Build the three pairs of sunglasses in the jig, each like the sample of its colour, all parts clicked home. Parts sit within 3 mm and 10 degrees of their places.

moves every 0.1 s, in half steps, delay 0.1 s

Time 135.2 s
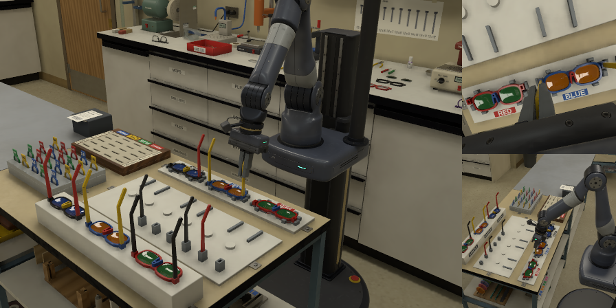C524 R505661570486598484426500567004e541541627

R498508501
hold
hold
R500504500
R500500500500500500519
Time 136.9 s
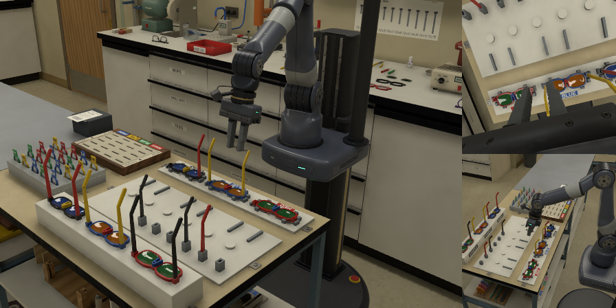C524 R498634562486598484426500567026e545538636

R429420455
R414440453
R403468452
R393486453
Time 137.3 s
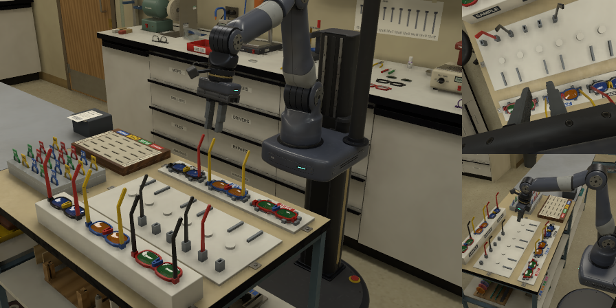C524 R482618553486598484426500567026e540540630

R388496454
R390498455
R390500455497500503500
R393504455
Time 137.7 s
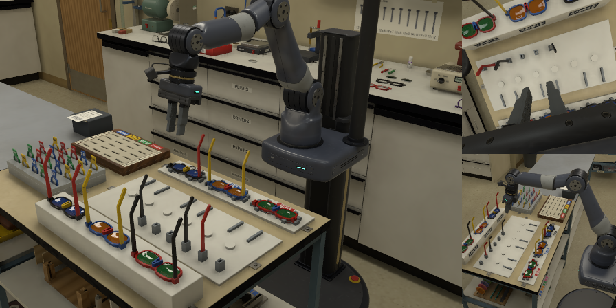C524 R458617542486598484426500567026e524551617

R394520460
R407544469
R447574493
R486598515
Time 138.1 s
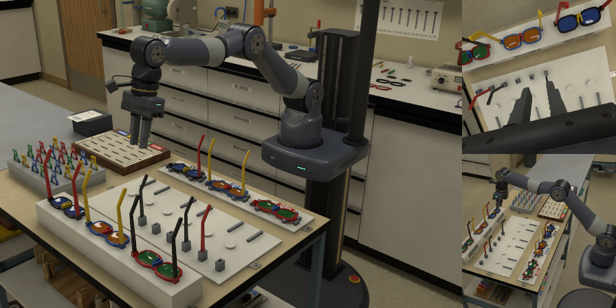C524 R437625535485598483426500567026e506571605

R512606526498500504500
R523610530
R526604530
R523592530
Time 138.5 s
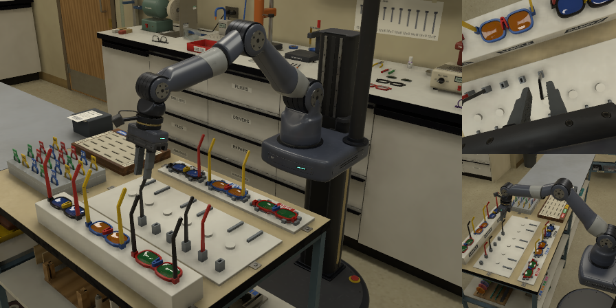C524 R439649540484597483425500567026e507569606

R518570524
R512540514
R505518506
R503504503
